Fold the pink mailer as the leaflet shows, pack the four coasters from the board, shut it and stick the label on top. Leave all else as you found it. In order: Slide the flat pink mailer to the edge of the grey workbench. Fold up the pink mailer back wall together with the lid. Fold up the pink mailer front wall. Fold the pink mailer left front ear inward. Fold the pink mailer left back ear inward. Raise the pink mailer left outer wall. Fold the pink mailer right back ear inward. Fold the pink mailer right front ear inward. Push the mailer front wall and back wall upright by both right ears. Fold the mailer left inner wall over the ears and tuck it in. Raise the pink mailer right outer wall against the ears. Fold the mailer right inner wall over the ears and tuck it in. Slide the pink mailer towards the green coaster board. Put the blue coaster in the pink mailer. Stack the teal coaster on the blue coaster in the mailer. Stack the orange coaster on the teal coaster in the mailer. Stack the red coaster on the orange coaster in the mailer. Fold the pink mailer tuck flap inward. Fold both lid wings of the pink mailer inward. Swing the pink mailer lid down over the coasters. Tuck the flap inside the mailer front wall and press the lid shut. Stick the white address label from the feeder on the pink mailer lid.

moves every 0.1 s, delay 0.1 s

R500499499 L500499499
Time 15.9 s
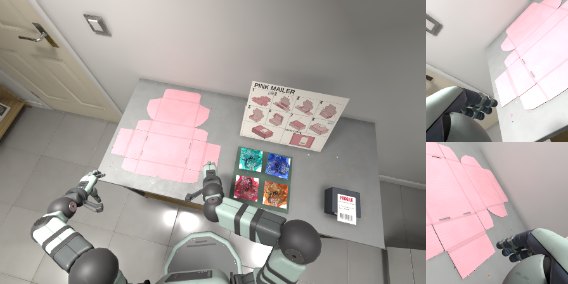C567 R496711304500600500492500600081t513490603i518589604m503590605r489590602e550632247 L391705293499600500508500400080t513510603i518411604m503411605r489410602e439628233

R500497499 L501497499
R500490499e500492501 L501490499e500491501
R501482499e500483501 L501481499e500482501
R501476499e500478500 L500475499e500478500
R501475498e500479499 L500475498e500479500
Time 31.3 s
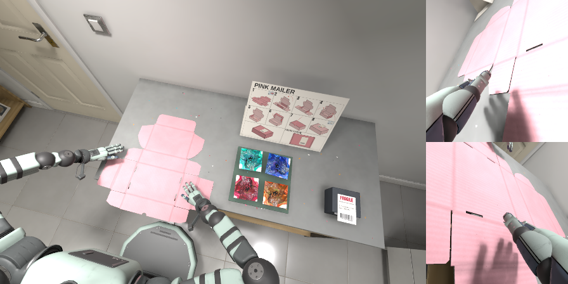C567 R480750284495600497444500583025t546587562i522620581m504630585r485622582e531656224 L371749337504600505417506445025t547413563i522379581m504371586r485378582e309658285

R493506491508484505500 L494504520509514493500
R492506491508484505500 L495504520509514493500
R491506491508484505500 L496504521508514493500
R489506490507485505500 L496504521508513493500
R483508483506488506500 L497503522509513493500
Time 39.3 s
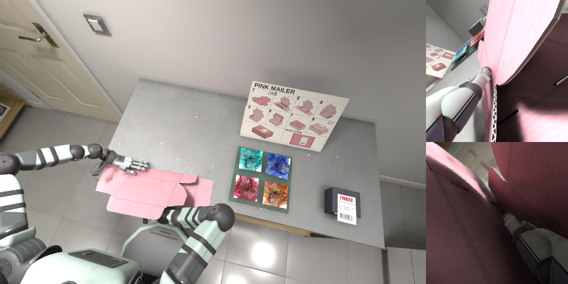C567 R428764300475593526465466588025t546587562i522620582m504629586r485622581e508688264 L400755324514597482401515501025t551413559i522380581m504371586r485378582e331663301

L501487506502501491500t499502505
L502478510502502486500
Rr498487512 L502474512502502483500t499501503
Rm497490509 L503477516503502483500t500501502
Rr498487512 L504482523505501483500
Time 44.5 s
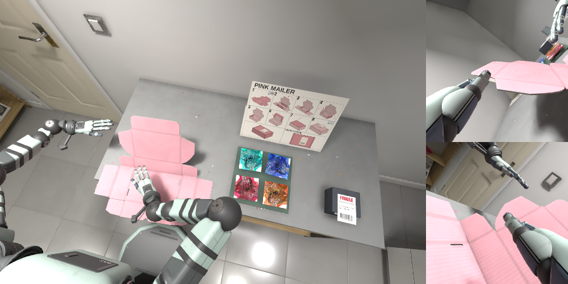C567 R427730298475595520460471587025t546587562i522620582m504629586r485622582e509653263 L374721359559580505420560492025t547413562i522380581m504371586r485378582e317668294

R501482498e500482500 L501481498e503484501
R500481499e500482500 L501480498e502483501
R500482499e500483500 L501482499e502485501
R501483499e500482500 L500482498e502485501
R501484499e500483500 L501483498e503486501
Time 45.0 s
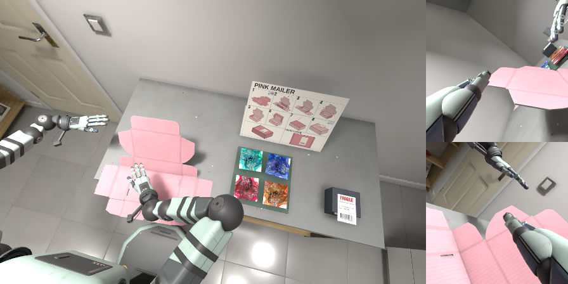C567 R426720298475595520460471587025t546587562i522620582m504629586r485622582e509644263 L374712359559580505420560492025t547413562i522380581m504371586r485378582e317658294

R501487499e500487500 L501486498e504488501
R501492499e500493500 L501492498e504494501
Le502498501
hold
hold
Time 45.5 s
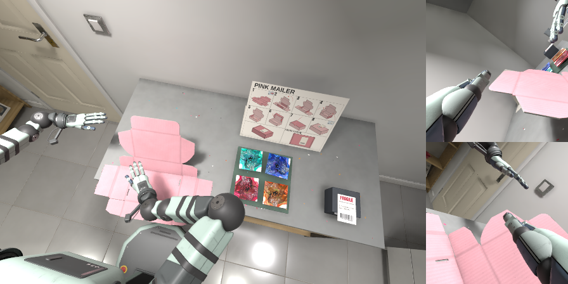C567 R427716298475595520460471587025t546587562i522620582m504629586r485622582e509638263 L374707359559580505420560492025t547413562i522380581m504371586r485378582e318653294

hold
R500499498
Rt505498501
Rt521480509i499497503m500497502r501499501
Rt524452523i497493506m500491505r502496503
Rt503425532i496491507m500487505r503495503
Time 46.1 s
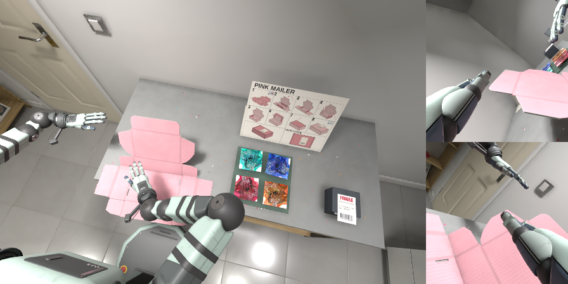C567 R426716298475595520460471587029t554582565i522619582m504628586r485621582e509638264 L374707359559580505420560492025t547413562i522380581m504371586r485378582e317652294

Rt466413524m500489502r503492504
Rt447427505
Rt456459495m500496499r502496501
Rt477479490
Rt491492493m500498500
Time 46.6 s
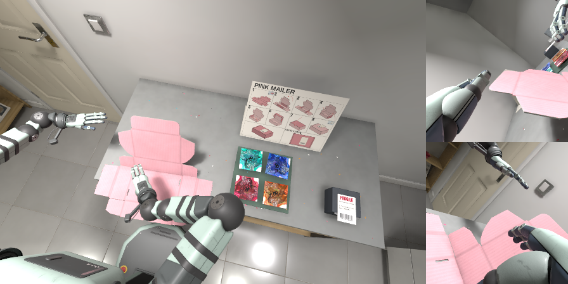C567 R426716298475595520460471587081t522477596i518611589m504613591r489612588e509638264 L374707359559580505420560492025t547413562i522380581m504371586r485378582e317652294

R501500499t496497496i500498501m500498501r500499501
R504504501499495498500t498503502i500495504m500495504r500495504 L502502484498497502500
R507510504497490494500t499507506i500492507m500492507r500492507 L502506465496494505500
R509514505496487492500t500510508i500490508m500490508r500490508 L501508452495492507500
R510515505496486491500t500509507i500489508m500489508r500489508 L501510447494492508500
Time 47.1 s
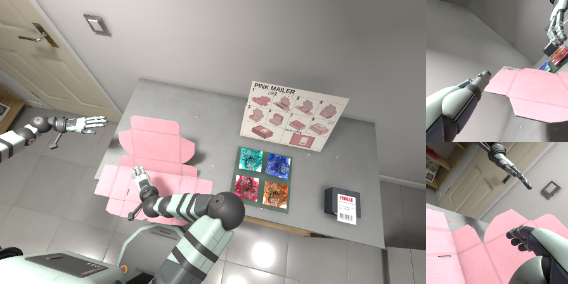C567 R428718300478596516453475585081t513473592i518606593m504606595r490607591e509636264 L375709352556582506419557487025t547413562i522380581m504371586r485378582e312646291

R511516505496486491500i500489507m500489507r500489507 L503511446494492508500
R511516506496485491500t500504502i500493504m500494503r500494503 L504512446494492508500
R511519507496485490500t500504502i500493503m500494503r500494503 L505512446493492507500
R510524507496486490500t500506503i500496502 L507511447494493506500
R508533505496488493500t500503502i500498501m500499500 L511513449495494504500
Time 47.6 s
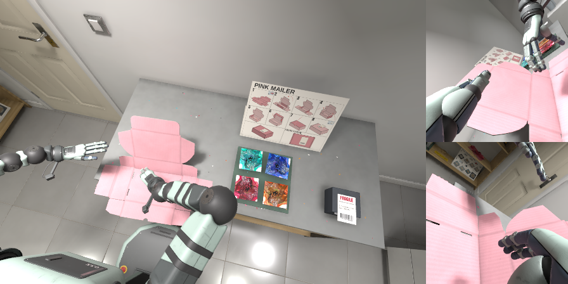C567 R434728303492600504429492569081t513483600i518592603m504593604r490593600e503632268 L375716324543590504415542467025t547413562i522380581m504371586r485378582e298636276

R505543502498493496500t500508502i500492503m500494501e488530509 L517517452497496501500e496505493
R503544500499497498500t500502501i500499500m500499500e491536505 L522520455499497499500e505511508
R503537498t500501500 L524522457499498498500e512516517
R503526497t500499500 L524522457499498497500
R504516496 L524521457500498496500
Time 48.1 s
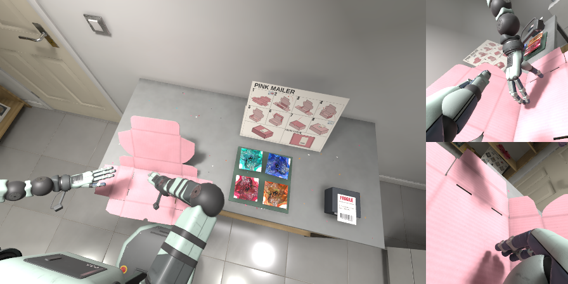C567 R437750304500600499420501560081t513489603i518586605m504589605r490591602e497647271 L385728296541591502418538458025t547413562i522380581m504371586r485378582e299645277

R504509497501502500500 L521523456501499496500
R505507500500504499500 L515527456501501497500
R504506503499505499500i500504499m499499502 L511530457501502497500
R505506506498506498500 L508531457501503496500
R505506505498506498500i500504498m497499502 L507532458501505496500
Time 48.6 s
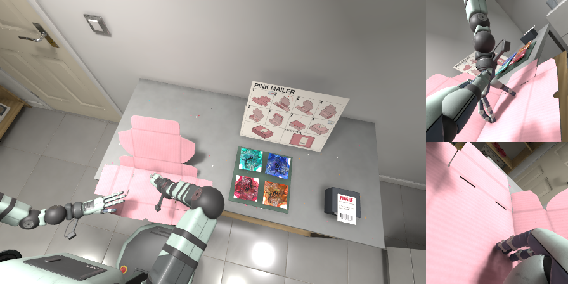C567 R437752305498600502423498563081t512489603i518587605m506591604r490591602e498649271 L393740275546589503420544459025t547413562i522380581m504371586r485378582e308662283

Ri500501499 L505534459501506497500
Rt500501501m496500501 L503537464501508497500
Rt501507502i500496502m497498501 L501543471501511497500
Rt501513503i500493503m497496501 L500548481502510498500e519532484
Rt501515504i500491503m498493502 L501551491502506500500
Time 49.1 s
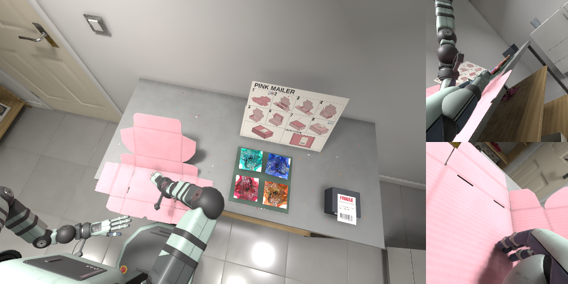C567 R438752306498600502425497567081t512490603i518589604m506593604r490591602e497649271 L395760254552585498418550471025t547413562i522380581m504371586r485378582e320684278

Rt500509502i500496501m497494502 L501540497502502501500
Rt500505502i500499500 L501519500
Rt500502501i500501500m498495502
Rt501501501i500501500m498496502
Rt501500500i500501499
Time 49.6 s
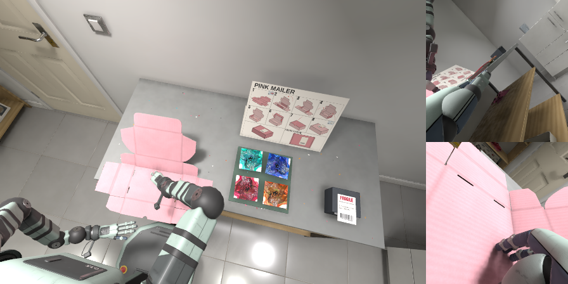C567 R438752306498600501426498567081t512492604i518586605m506593604r490591602e497649271 L396776252553585498417551477025t547413562i522380581m504371586r485378582e326694271

Rt501500500
Rt501500500i500502499m498497501
Rt501499500 L499501501
hold
Ri500504499
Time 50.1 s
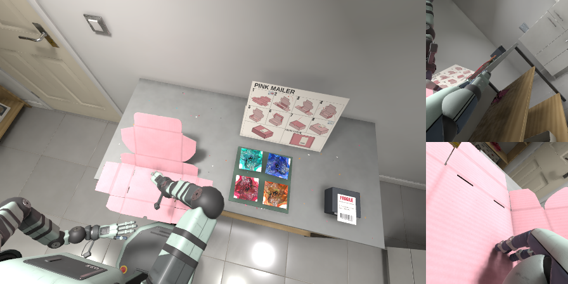C567 R438752306498600501426498567081t512491604i518585606m506592604r490591602e497649271 L396777252552585498417551477025t547413562i522380581m504371586r485378582e326694271

hold
hold
L504500516500498500500
L508501531500496501500
Rt501501500 L510501537500495501500
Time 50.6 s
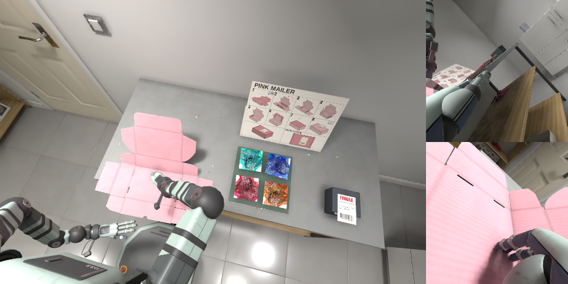C567 R438752306498600501426498567081t512491604i518588605m506592604r490591602e497649271 L396777255553585498417551476025t547413562i522380581m504371586r485378582e326694271

Ri500499500m498497501 L509498533499495501500
Rt501503501m498496502 L505481514496494502500
Rt501502501 L502463496494494503500e480474514
Rt501501501m498497502 L500456494492494507500
Ri500503499 L501455501492495512500
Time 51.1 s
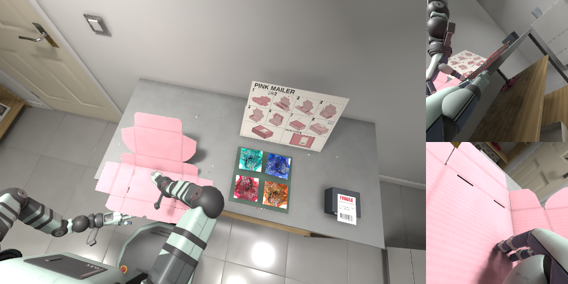C567 R438752307498600501426498567081t512491604i518586605m506592604r490591602e497649271 L399769266549587499418546465025t547413562i522380581m504371586r485378582e324686278

Rt501501500 L502458511497498515500
L503463520502502515500
Rt501501500 L503472526505504516500r500495493
Rt501500500 L504481529506504516500r499492491
L505489529505503515500r497490489e511473519
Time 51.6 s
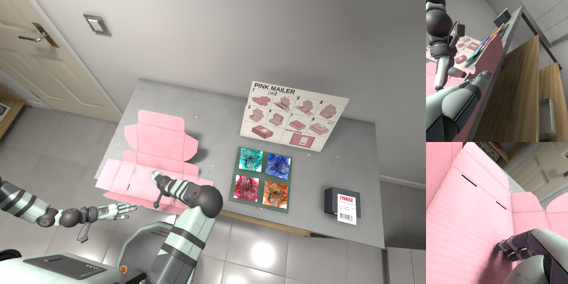C567 R438751307499600501426499567081t512491603i517587605m503592605r490591602e497648271 L398751272524597496410520462024t547413562i522380581m504372586r488387591e318665290

Rm501497501 L506495527504501514500r496489488
L506500524501497513500r495488488
L507504520498495511500r495490489
L505504513498496507500r494494493
L502502504499498502500r493497495
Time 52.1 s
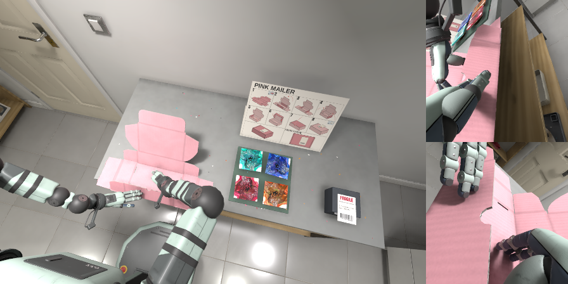C567 R438752307499600502426498568081t512491603i517588605m501594604r490591602e497649271 L400749284499600499407498463025t547413562i522380581m504371586r491376579e327654299

L498498493501501495500r493498497
L495495485502503490500r492499498
L495497481501501487500r492500499
L496502479499499486500r493502502
L498506478497498486500r495502502
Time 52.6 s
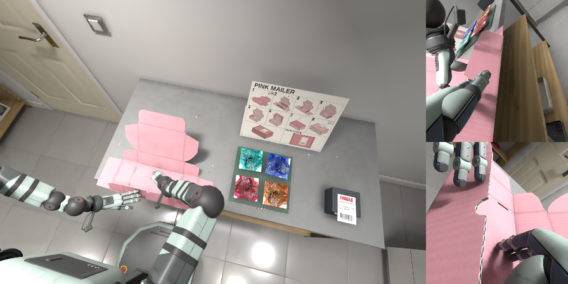C567 R438752307499600502426498568081t512491603i517588605m501594604r490591602e497649271 L399748280509600500407509465025t547413562i522380581m504371586r484373575e321657295

L499510477496497487500
L499514478496496488500r498502503
L500515480497496489500r498503503
L501509488498498493500r503504506
L501503495r506503504
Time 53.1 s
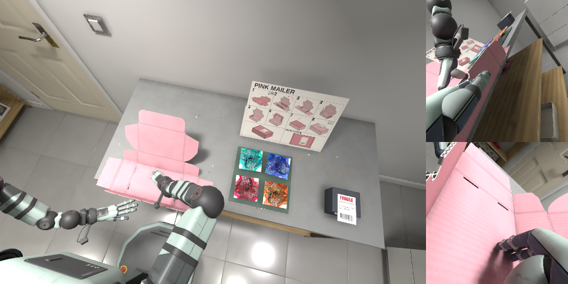C567 R438752307499600502426498568081t512491603i517588605m501594604r490591602e497649271 L399753269533594496413528459025t547413562i522380581m504371586r479376578e317671286

Lr506501502
hold
hold
hold
hold
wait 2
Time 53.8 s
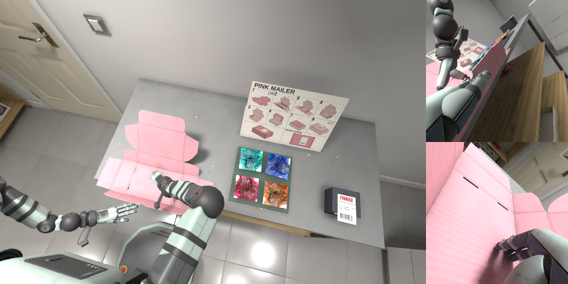C567 R438752307499600502426498568081t512491603i517588605m502594604r490591602e497649271 L399754267535594495414530459025t547413562i522380581m504371586r485378582e318672286

L488496502501505506500
L475493505502510512500
L471491507502511514500e484462504
L472491506501511514500
L471492507501512514500
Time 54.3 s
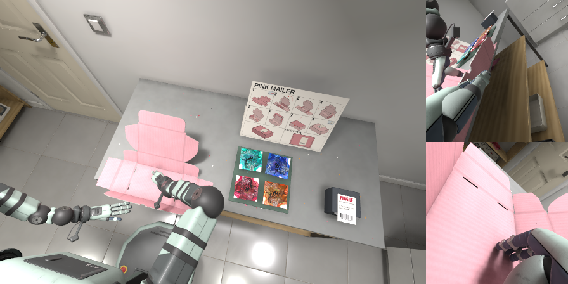C567 R438752307499600501426498568081t512491603i517588605m502594604r490591602e497649271 L388751270518598494406516471025t547413562i522380581m504371586r485378582e313661288

L470494510502512513500
L467500517502513512500
L463506523503513511500
L460509527503513510500
L463508528503512509500e501485502
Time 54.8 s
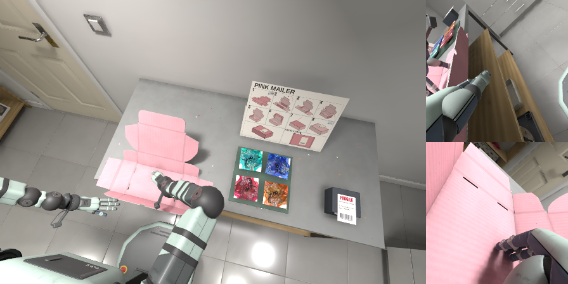C567 R438752307499600501426498568081t512491603i517588605m502594604r490591602e497649271 L369751279495600497400495494025t547413562i522380581m504371586r485378582e309644288

L478498531501507506500
L495487534499501503500
L509482533498499502500r500500499
L518482529497498503500
L525483522496495505500r498499499
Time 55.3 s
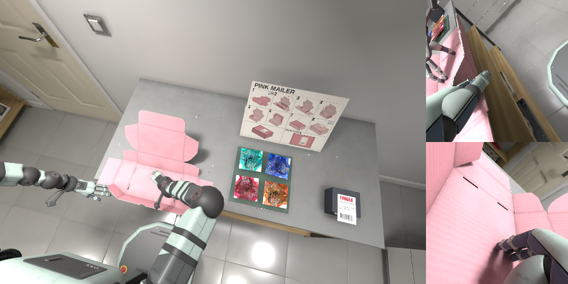C567 R438752307499600502426498568081t512491603i517588605m502594604r490591602e497649271 L363747297486599497401486502025t547413562i522380581m504371586r487379583e312635291

L528484514495493506500r498500500
L529486505495490508500r499499500
L527487498495488510500
L526488492495488510500m499498498e529491513
L526490488495487509500m500499499r500500499e527495511
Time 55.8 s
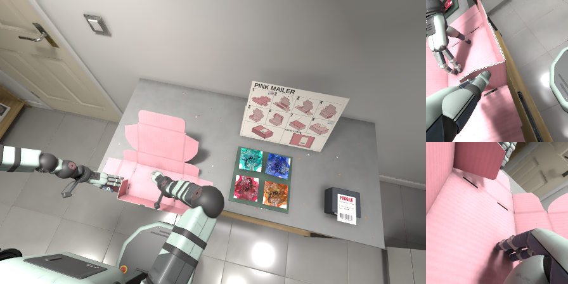C567 R438752307499600502426498568081t512491603i517588605m502594604r490591602e497649271 L376739301473595485405471488024t547413562i522380582m504372586r485378582e326628300

L526493484495486509500r500499499
L526496480496486508500r501500500
L525499477497486506500i501499499r500501501
L523501475497486505500r500501501
L518504475497487504500i501499499
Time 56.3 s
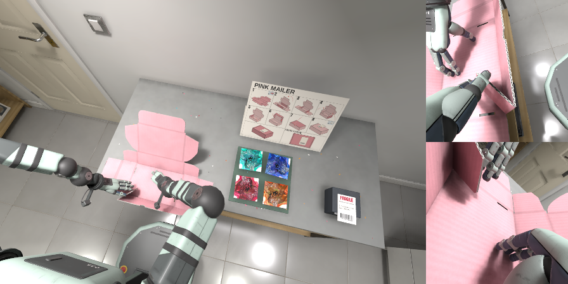C567 R438752307498600501426498568081t512491603i518588605m502594604r490591602e497649271 L390737291466589470416457467025t547413562i522380582m504371586r485378582e343627305

L512505479498490503500
L498501499500500500500
L486494521502511496500i501500500
L481485530504514494500i501500500
L483477529505514493500
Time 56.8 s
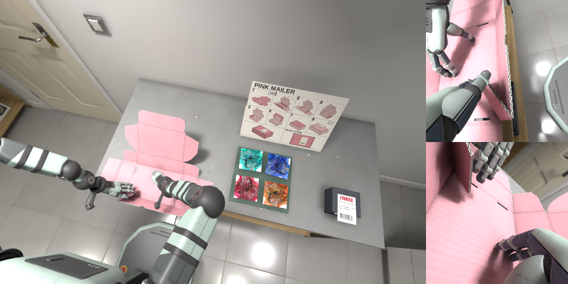C567 R438752307498600501426498567081t513491603i518587605m502594604r490591602e497649271 L390736290466589470416457466025t547413562i522379581m504371586r485378582e346627306

L487469526505513492500e464479484
L490465522505510492500i500501501
L495476513504506495500
hold
L501500500500500500500
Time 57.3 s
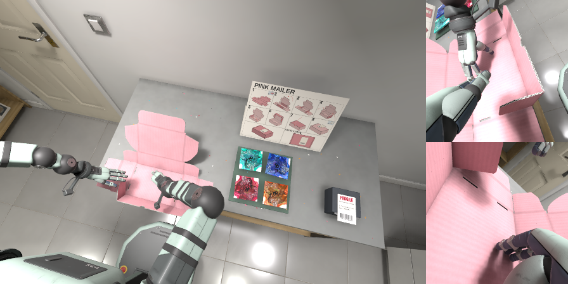C567 R438752307499600502426498568081t512491603i518587605m502594604r490591602e498649271 L385722302473595483407470479025t547413562i523380582m504371586r485378582e329617298

hold
hold
hold
L483504511500503498500
L467508524500505496500
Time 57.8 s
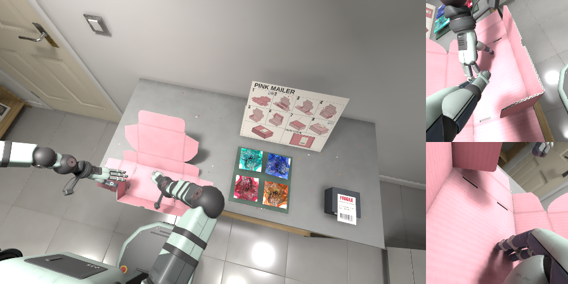C567 R438752307498600502426498568081t513491603i518587605m502594604r490591602e498649271 L385723302474595483407471480025t547413562i523380582m504371586r485378582e329617298

L460510529500506495500
L461510529500506495500
L464511530500506496500
L470513532500505497500
L484517537500504500500
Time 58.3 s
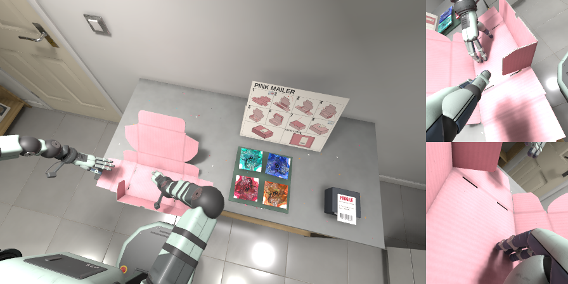C567 R438752307499600502426498568081t512490603i518587605m502593604r490591602e498649271 L363730321481597486403479491025t547413562i523380582m504371586r485378582e319623294

L496521541500503503500
L503522543500502504500
L505522544500501504500
L505522543501501504500
L508521539501501504500
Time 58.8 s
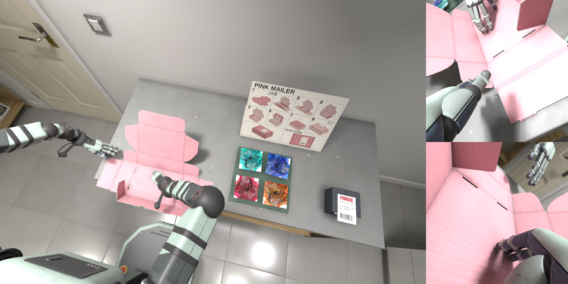C567 R438752307498600502426498568081t513490603i518587605m502593604r490591602e498649271 L362740342475596486404474495025t547413562i523380582m504371586r485378582e333634303

L523516523
L534511504501500502500
L521503483501498501500
L502496466500497500500e478482498
L496490460499495499500
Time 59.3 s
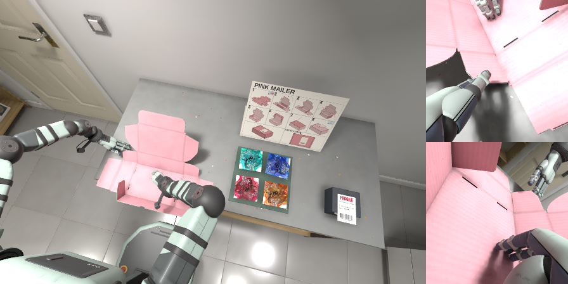C567 R438752307498600501426498567081t513490603i518587605m503594604r490591602e498649271 L372746345471595486405470494025t547413562i522380582m504371586r485378582e347644307

L502486459498494498500
L510484461498493499500
L518483464498493500500i501499499
L527486468499492501500
L534490472499491501500
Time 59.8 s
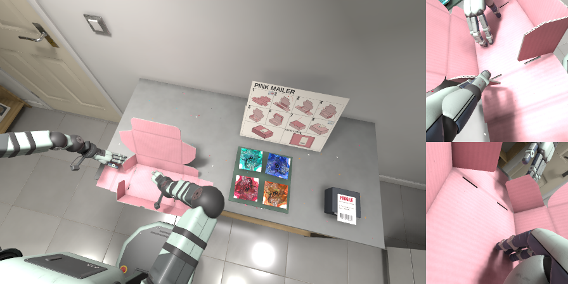C567 R438752307498600502426498568081t512490603i518587605m502593604r490591602e498649271 L377739325475595480406471483025t547413562i522380582m504371586r485378582e333632303

L538496480499489501500
L539501488500488500500
L536507493502488499500
L531512497503488498500e514517505
L525514502503489499500
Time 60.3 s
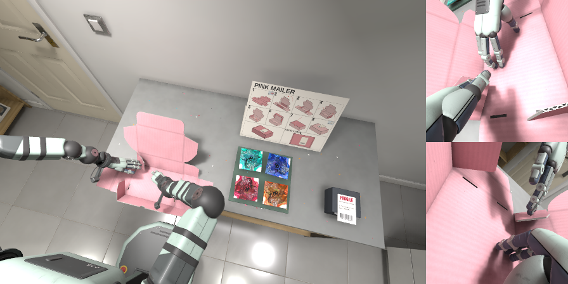C567 R438752307498600502426498568081t513490603i518587605m502594604r490591602e498649271 L397740316480595476412472463025t547413562i523379581m503372586r485378582e340632305

L516511504503493500500m501499499
L498499500500501500500
L481486494498509500500
L473475488500512498500m499500499
L473470483503511495500m499499499
